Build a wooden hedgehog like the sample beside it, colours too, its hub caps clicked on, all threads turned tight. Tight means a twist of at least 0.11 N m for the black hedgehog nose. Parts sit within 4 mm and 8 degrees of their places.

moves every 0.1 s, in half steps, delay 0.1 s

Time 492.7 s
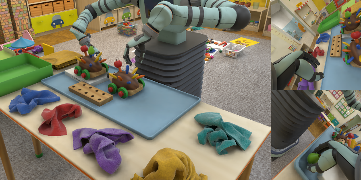C528 R444644602500600500581500442030t513518605i520561606m505560605e432592685 L501595485500600500599500515023t513479605i520443606m506443606e596559499

R502500499t500508498i500497499m500499499
R502494499
R503484497t501508499i499495499m500496499
R510464489501498502500
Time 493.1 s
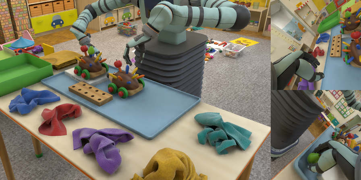C528 R444644602500600500581500442028t513519604i520561606m505560605e432592684 L501595485500600500599500515023t513479605i520443606m506443606e596559499

R519446477502496501500
R527426462502494501500
R534412450503492503500
R542404439505490503500
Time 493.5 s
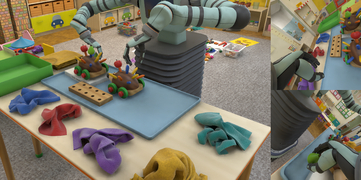C528 R448632596498600501583502444028t513519605i520560606m505559605e427587679 L501595485500600500599500515023t513479605i520443606m506443606e596559499

R545402435505490503500
R548406430505490505500
R553414424505490505500
R557424417503490503500
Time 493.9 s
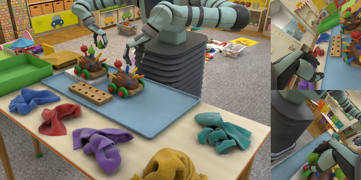C528 R457611582495600505587507451028t513519605i520560606m505559605e420578658 L501595485500600500599500515023t513479605i520443606m506443606e596559499

R561434410503490503500
R564446405503490505500e527466359
R567456400503488505500
R567470400503488503500
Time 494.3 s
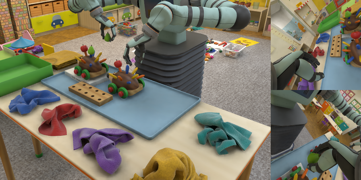C528 R469596562491599509590512458028t513519605i520560606m505559605e421570628 L501595485500600500599500515023t513479605i520443606m506443606e596559499

R567486400503490503500
R565508402503490503500
R564530405503490503500
R556548415501492504500
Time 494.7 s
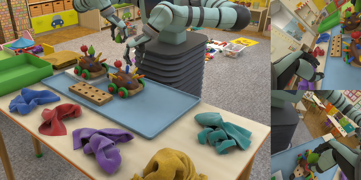C528 R484592540487598513593517467028t513519605i520560606m505559605e435564602 L501595485499600500599500515023t513479605i520443606m506443606e596559499

R545556428499492504500
R531556451499494502500
R517550471
R505540488498498501500
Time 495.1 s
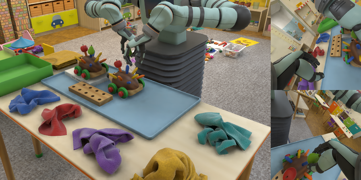C528 R494602524483597515594521473028t513519605i520560606m505559605e452567588 L501595485499600500599501515023t513479605i520443606m506443606e596559499

R498528501
hold
hold
hold
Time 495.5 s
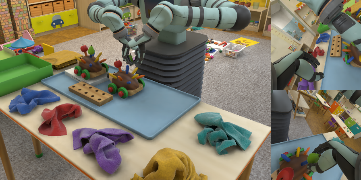C528 R494608522482597514594521474028t513519605i520560606m505559605e454570587 L501595485499600500599501515023t513479605i520443606m506443606e596559499

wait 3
R499502504
hold
R499502504
hold
hold
R497504503497502497500
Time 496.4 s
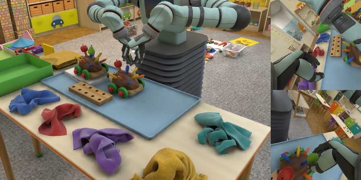C528 R494609522482597514594521474028t513519605i520560606m505559605e454570587 L501595485499600500599501515023t513479605i520443606m506443606e596559499

R496508501497502495500
R497512503499500496500
R497514505
R497514505
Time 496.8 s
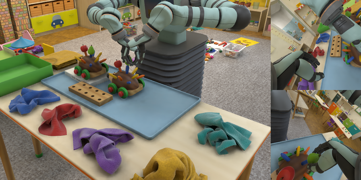C528 R494610522485598513595518473028t513519605i520560606m505559605e453572588 L501595485499600500599501515023t513479605i520443606m506443606e596559499

R497514505
R497516505
R497516505
R498516507
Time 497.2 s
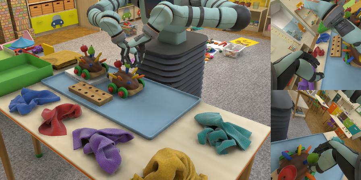C528 R493614522485598513595518473028t513519605i520560606m505559605e453574588 L501595485499600500599501515023t513479605i520443606m506443606e596559499

R498516507
R497512505
R499508504
hold
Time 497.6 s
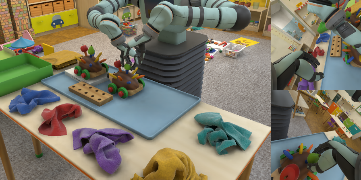C528 R492616523485598513595518473028t513519605i520560606m505559605e453576589 L501595485499600500599501515023t513479605i520443606m506443606e596559499

Rm500498500
hold
hold
Rt500505499i500496499m500498499
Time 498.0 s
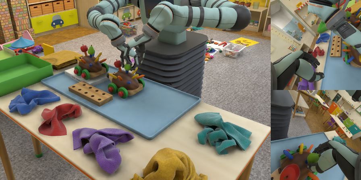C528 R493617523485598513595518473028t513519605i520560606m505559605e453576589 L501595485499600500599501515023t513479605i520443606m506443606e596559499

Rt500502500i500499500m500499500
Rt500499500i500501500m500501500
Rt500499500i500502500m500502500
Rt500498500i500502500m500502500
Rt500498500i500503500m500503500
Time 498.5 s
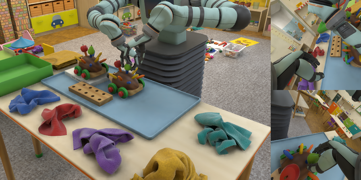C528 R493616523485598513595518473031t513517605i520561606m505560605e453576589 L501595485499600500599501515023t513479605i520443606m506443606e596559499

Rt500494500i500506500m500506500
Rt500494500i500506500m500507500
Rm500505500
hold
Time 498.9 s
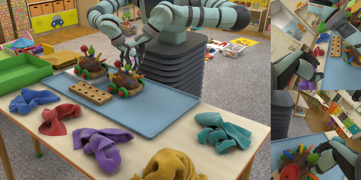C528 R493616523485598513595518473041t513513605i520567606m505566605e453576589 L501595485499600500599501515023t513479605i520443606m506443606e596559499

hold
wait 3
R501498502
R501492502
R502484499
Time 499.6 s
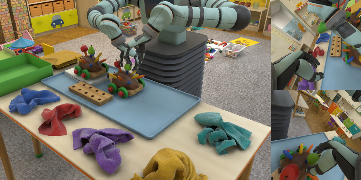C528 R493616523485598513595518473045t513511605i520568606m505568605e453576589 L501595485499600500599501515023t513479605i520443606m506443606e596559499

R498472494498502499500
R490460486498504499500
R472454472498510499500
R448454460495518497500
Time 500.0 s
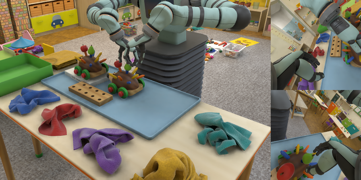C528 R491609520486598512594517470045t513511605i520568606m505568605e453572588 L501595485499600500599501515023t513479605i520443606m506443606e596559499

R420462457493526496500
R398470458490530494500
R383482471488532495500
R375496489488534495500
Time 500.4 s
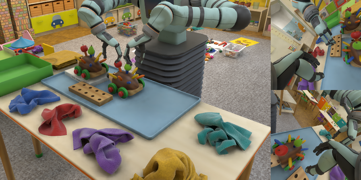C528 R472601510492599509587511452045t513511605i520568606m505568605e453566587 L501595485499600500599501515023t513479605i520443606m506443606e596559499

R375512514490536494500
R381522533490534494500
R396528544491530496500
R415528547493526498500
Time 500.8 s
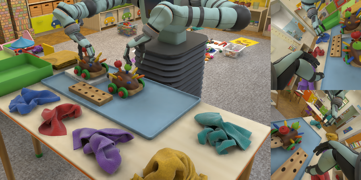C528 R446604513499600503572503431045t513510605i520568606m505568605e442568595 L501595485499600500599501515023t513479605i520443606m506443606e596559499

R440524538495518497500
R463518526498510499500
R485510514498506501500
hold
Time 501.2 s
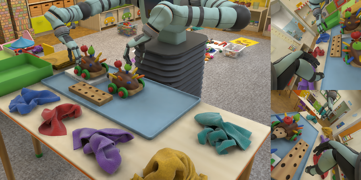C528 R434608520500600500563500422045t513510605i520568606m505568605e434574606 L501595485499600500599501515023t513479605i520443606m506443606e597559499

R503500503500500500500
hold
R503500505499500498500
R513498511497502497500
R525492518492506492500
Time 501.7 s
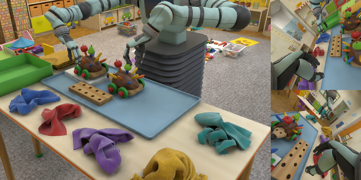C528 R435608520501600500562499422045t513510605i520568606m505568605e433574607 L501595485499600500599501515023t513479605i520443606m506443606e597559499

R548486533486512485500
R573482549482516478500e466532577
R593482563476520471500
R607486569471524466500
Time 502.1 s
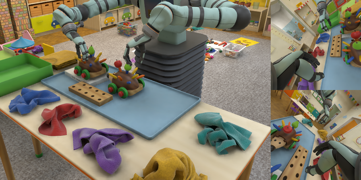C528 R445605526510599490555486418045t513510605i520568606m505568605e427580620 L501595485499600500599501515023t513479605i520443606m506443606e597559499

R608490565472524466500
R599498555475520469500
R578510536481514476500
R556520518488508485500
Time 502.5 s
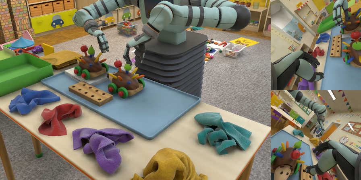C528 R468602538527590466534458416045t513510605i520568606m505568605e426592639 L501595485499600500599501515023t513479605i520443606m506443606e596559499

R534522504494502491500
R516518498
R506512498
hold
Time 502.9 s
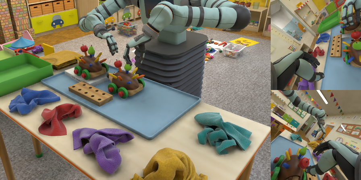C528 R476606539533586460527451417045t513510605i520568606m505568605e430600642 L501595485499600500599501515023t513479605i520443606m506443606e596559499

hold
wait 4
R502500501
hold
hold
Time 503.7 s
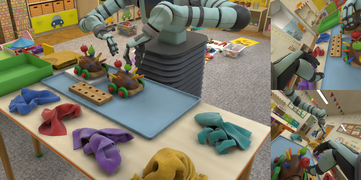C528 R477606539533586460528451417045t513510605i520568606m505568605e430600641 L501595485499600500599501515023t513479605i520443606m506443606e596559499

R500504500
R503510497500502500500
R507516494
R512528489
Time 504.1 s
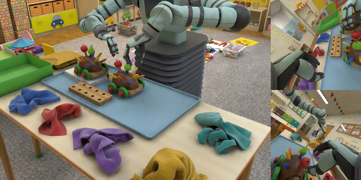C528 R477607538533586460527451417045t513510605i520568606m505568605e430601641 L501595485499600500599501515023t513479605i520443606m506443606e596559499

R514536484
R514536484498500501500
R513532486e519522487
R510522491
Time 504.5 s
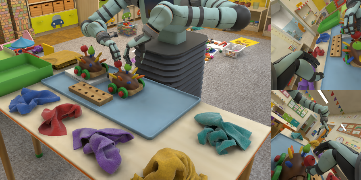C528 R480614535533586460527451417045t513510605i520568606m505568605e434605638 L501595485499600500599501515023t513479605i520443606m506443606e596559499

R505514497
hold
R501502502
hold
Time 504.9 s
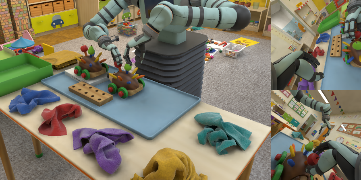C528 R481617533532585459527451417045t513510605i520568606m505568605e436608637 L501595485499600500599501515023t513479605i520443606m506443606e596559499

R501502502
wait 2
Rt500504500i500497500m500497500
Rt500506500i500492500m500491500
Rt500506500i500490500m500495500
Rt500505500i500494500m500495500
Rt500505500i500496500m500496500
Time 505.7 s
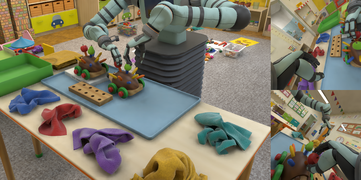C528 R481617533532585459527451417033t513515605i520561606m505562605e436608637 L501595485499600500599501515023t513479605i520443606m506443606e596559499

Rt500503499m500498499
Rt501507499i499495499m500497499
hold
Rt501509498i499494498m500496499
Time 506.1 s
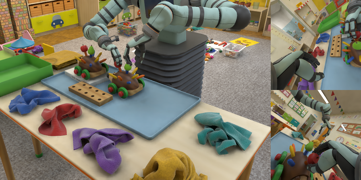C528 R481617533532585459527451417031t513516605i520559606m505561605e436608637 L501595485499600500599501515023t513479605i520443606m506443606e596559499

R501500502504500501500i500495499
R500498500509498502500
R499498498514496505500t500508499
R501498498516496504500
